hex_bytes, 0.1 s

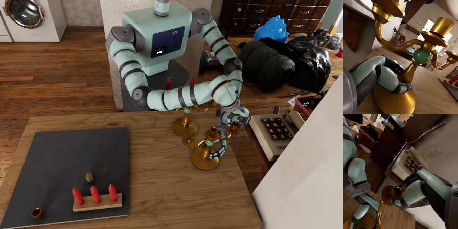R 291 601 562, 2 100 -1, 100 -2 -1, 19, tips 14 17 105, 12 58 106, 5 38 58. L 204 739 532, -84 26 -47, -49 -1 87, 32, tips 13 -15 105, 18 -59 105, 4 -60 105. Base. Camera 790, 5 71 71, 100 -7 0

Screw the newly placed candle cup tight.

800800800800800800BF57A781780084A7ED7FF800800800800800800800800800CB0800800800800800800800800800800800800
